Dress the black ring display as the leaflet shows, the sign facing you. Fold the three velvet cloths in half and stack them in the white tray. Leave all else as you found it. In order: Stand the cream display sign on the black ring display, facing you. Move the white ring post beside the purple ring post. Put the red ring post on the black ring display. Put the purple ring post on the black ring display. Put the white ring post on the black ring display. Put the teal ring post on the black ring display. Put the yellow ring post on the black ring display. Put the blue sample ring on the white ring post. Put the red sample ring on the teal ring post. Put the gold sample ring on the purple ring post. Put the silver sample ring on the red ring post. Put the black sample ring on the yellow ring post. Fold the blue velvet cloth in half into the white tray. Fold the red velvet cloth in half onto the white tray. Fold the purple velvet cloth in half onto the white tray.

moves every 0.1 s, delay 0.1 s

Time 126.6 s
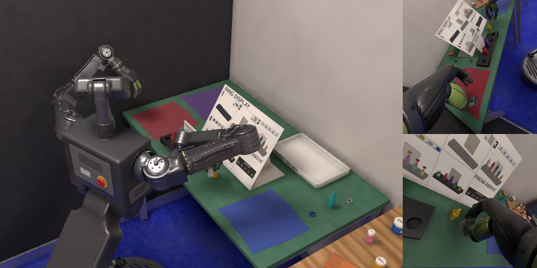C536 R510812622509600502595491531020t515529624i524564625m506564625r490542557l478541552e539737573 L416779720500600499402500522036t514478624i521428625m504427625r490462559l479462554e349771684

hold
hold
Rt501507498i499496499m500496499r500500499
R499498500t501509498i499495499l500501499
R495494503500499500500r500501499
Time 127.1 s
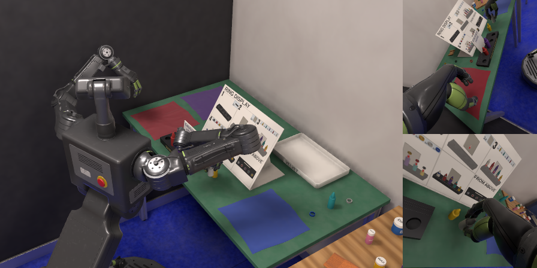C536 R510812622509600502595491531020t515529624i524564625m507564625r490542557l478541552e539736572 L416779720500600499402500522036t514478624i521428625m504427625r490462559l479462554e349771684

R490489508500497500500r500501499
R484482513500494500500t501508498
R479477516500493500500t501507499i499496499
R476475518500493500500t501506499m500497499
R475475518500493500500t501505499i500497499e485481519
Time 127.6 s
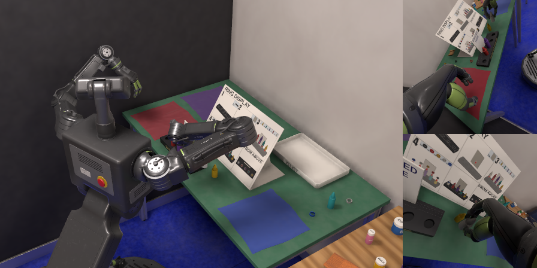C536 R503804629508600503592491539020t515529624i524564625m507564625r490543556l478542551e536732578 L416779720500600499402500522036t514478624i521428625m504427625r490462559l479462554e349771684

R476476519501493500500t500504499m500498500r500499501l501499501
R477479520501492501500t500503499i500498500m500499500r500499502l501499502
R477485523500492501500r500499503
R476491526500493500500t500503500i499499500r500499503l501499502
R476495528500493500500t500502500r500499503l500499502
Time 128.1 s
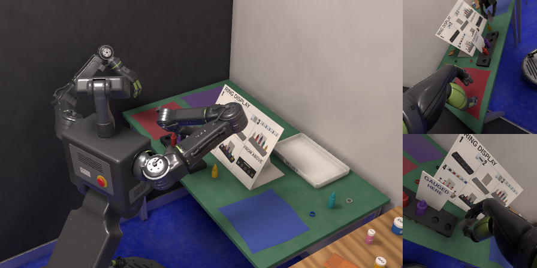C536 R490794641508600504586491551021t515529624i524564626m507564625r490542559l479541553e528724588 L416779720500600499402500522036t514478624i521428625m504427625r490462559l479462554e349771684

R476497529500493500500m500499500l500499502
R476497529501493500500r500500502l500499502
R477497530501493501500t500501500i500499500r500500502l501500502
R478498531501494501500
R479499531501494500500m500500499r500499502l500500502
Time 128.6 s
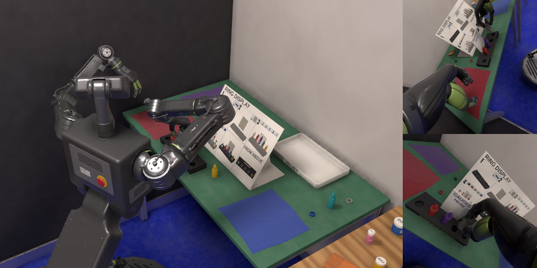C536 R477793658507600505578492561022t515528625i524565626m507564626r490541563l479540556e517725600 L416779720500600499402500522036t514478624i521428625m504427625r490462559l479462554e349771684

R480499532501494500500
R481499532500495500500
R481500532500495500500
R481501531501495500500r500500501e480513518
R484503529501495500500e486524517
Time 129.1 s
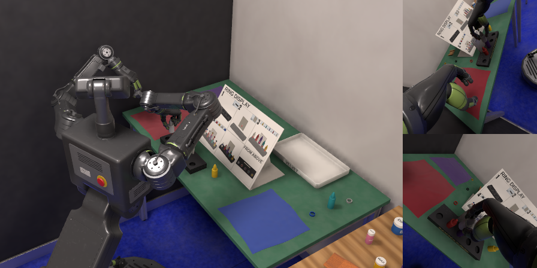C536 R466793676507600505572492569022t515528625i524565626m507565625r490540564l478539558e506727611 L416779720500600499402500522036t514478624i521428625m504427625r490462559l479462554e349771684

R489507526501496500500t500501499e490531515
R494512523500497500500e491532513
R498516520500497500500e493532510
R499518516500498500500t501504499e493529508
R499519511500499500500t501508499i500497499m499497500r500501498l501500499e495528505
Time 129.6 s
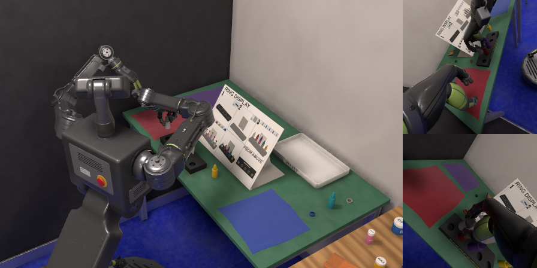C536 R462800690507600504567492574022t515527624i524565626m507564625r490540565l478539558e500742618 L416779720500600499402500522036t514478624i521428625m504427625r490462559l479462554e349771684

R500518506t501509498i500496499m499497499r500500497l501500497e496527504
R501519501m500496499e499525502
R501519499t500506499r500500497l500500498e498521501
R500518498t500504499m500498499r500500497l500501498e500521499
R500514499t500503499i499497499r499501498e499518499
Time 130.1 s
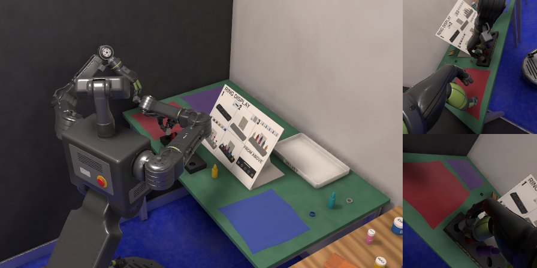C536 R462810692507600504567492574020t515529624i524564626m506564625r491540561l479540555e499756620 L416779720500600499402500522036t514478624i521428625m504427625r490462559l479462554e349771684

R500511498t500503499i499498499m500499500e499515499
R500504499t500502500r500501501l500500501
Rt500504499r500500502l500499502
Rt500506499r500500501
Rt500505499
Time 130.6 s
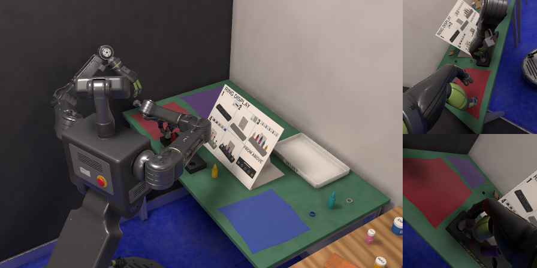C536 R462815692507600504567492574021t515528624i524564625m506564625r490541561l478540555e499761620 L416779720500600499402500522036t514478624i521428625m504427625r490462559l479462554e349771684

Rl501500500
R501500498
R501501498
R501503499t501503500i500498500
R501503499
R501503499r500500501
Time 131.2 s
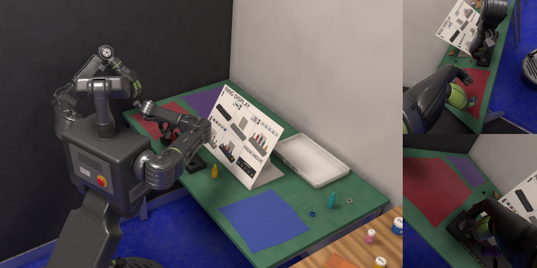C536 R462815692507600504567492574021t515529624i524565625m506564625r490541561l479540556e499762619 L416779720500600499402500522036t514478624i521428625m504427625r490462559l479462554e349771684

R501502498t500503499l500500501
R501502498t500502499
R501503499i500499500m500499500r500500501l500500501
R500502499r500500501l500500501
Rt500502500r500500502
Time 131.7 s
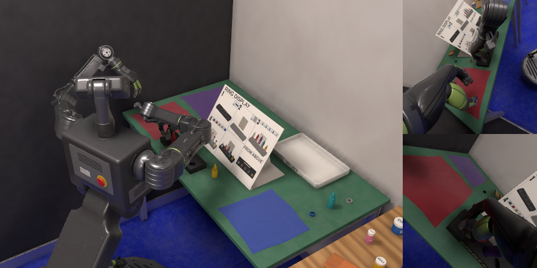C536 R462818692507600504567492574021t515528624i524564626m506564626r490541562l479540556e499763619 L416779720500600499402500522036t514478624i521428625m504427625r490462559l479462554e349771684

Rl500500501
hold
hold
R500501499t500501499l501500501
R500503499
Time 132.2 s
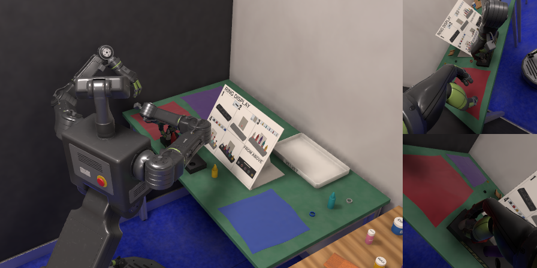C536 R462818692507600504567492574021t515528625i524565626m506564626r490541564l478540558e499763619 L416779720500600499402500522036t514478624i521428625m504427625r490462559l479462554e349771684

R501503499r500500501
R501503498
R500503498t500504499i499498499
R500503499t500505499m500499499r500500499l500500499
Rt500506499m500498499r500500497l500500498
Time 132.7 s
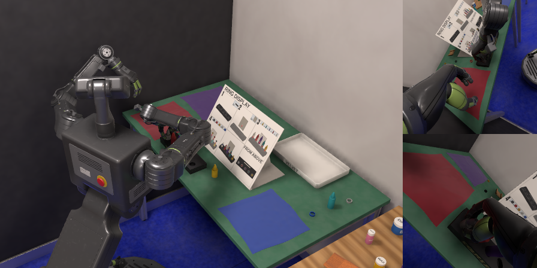C536 R462820692507600504567492574021t515528624i524564626m506564626r490541565l479540559e499764619 L416779720500600499402500522036t514478624i521428625m504427625r490462559l479462554e349771684

Rt500508499i500497499m500497499
Rt501510498i500495499m500496499r500500497l500500498
Rr500500497l501501498
Rt501506499i499497499m500498499r500500498
R500500498t500502500i499499500m500499500r500500501l500500501
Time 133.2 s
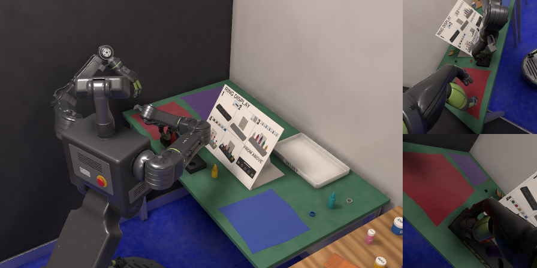C536 R462820692507600504567492574019t515529624i524564625m506563625r490541561l479540555e498764619 L416779720500600499402500522036t514478624i521428625m504427625r490462559l479462554e349771684

Rt500499500i500501500m500501500
R500499497t500497500i500503500m500503500
R499499497t500496500i500504500m500505500
hold
Ri500502500m500502500
Rm500502500r500500502l500500501
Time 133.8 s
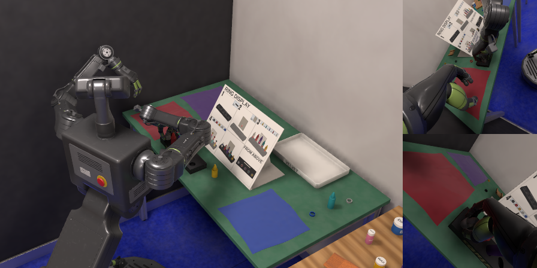C536 R462821692507600504567492574028t515525624i524568626m507568625r490541562l479540556e499764619 L416779720500600499402500522036t514478624i521428625m504427625r490462559l479462554e349771684

Ri500501500l500500502
Rr500500502
Rr500500502
R500498499l500500501
R500495499t500499500
R500492498
R500489498l501499501
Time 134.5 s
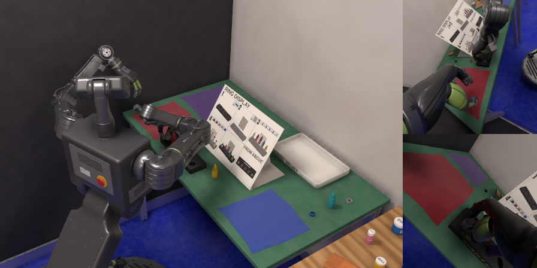C536 R462820692507600504567492574031t515524624i524570626m507570625r490541565l478540559e498764619 L416779720500600499402500522036t514478624i521428625m504427625r490462559l479462554e349771684

R500487498
R499482496
R497478494
R497473495
R497469496e499489501
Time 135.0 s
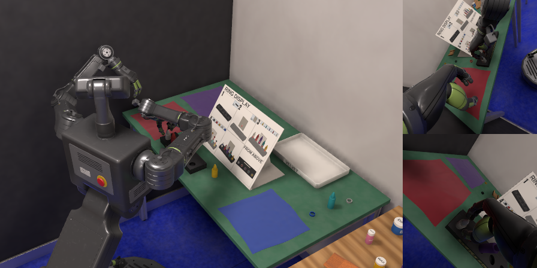C536 R461811691507600504567492574031t515524624i524570626m507570625r490541566l479539560e499760619 L416779720500600499402500522036t514478624i521428625m504427625r490462559l479462554e349771684

R498472497e500490500
R498480497
R499489497
hold
hold
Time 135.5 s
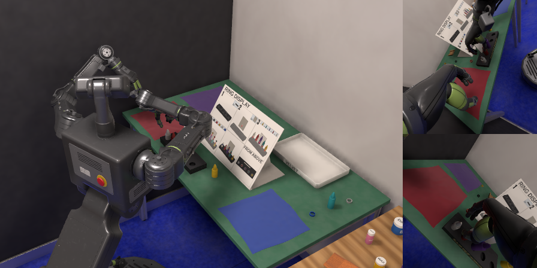C536 R459801690507600504567492574031t515524624i524570626m507570625r490541566l479539560e499754620 L416779720500600499402500522036t514478624i521428625m504427625r490462559l479462554e349771684

R501499499
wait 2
R502494491501502500500t500493500i500508500m500507500
R505489481501504500500e510488495 Le500501500
R512487471501505500500m500506500e518482490
R517488463501506500500e523480486
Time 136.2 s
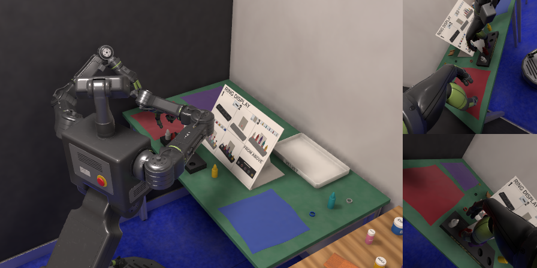C536 R461798685507600505569491571043t514518624i524577626m507576625r490541566l479539560e502752619 L416779720500600499402500522036t514478624i521428625m504427625r490462559l479462554e349771684

R521491460501507500500e524476483
R523495459500506500500e523474481
R524497460500506500500e522474479
R525497460500506499500e522476477
R526498460499506499500e520477476
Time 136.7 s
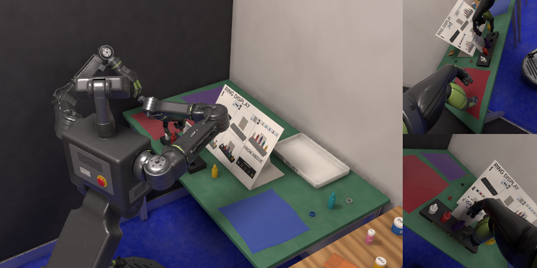C536 R473795664508599507577490563046t514517624i524578626m507577626r490541566l479539560e514739609 L416779720500600499402500522036t514478624i521428625m504427625r490462559l479462554e349771684

R527497461499505499500e519476473
R529496463500505500500e517473470
R531497464500505500500e519480467
R532496465500505499500
R532497466499505499500
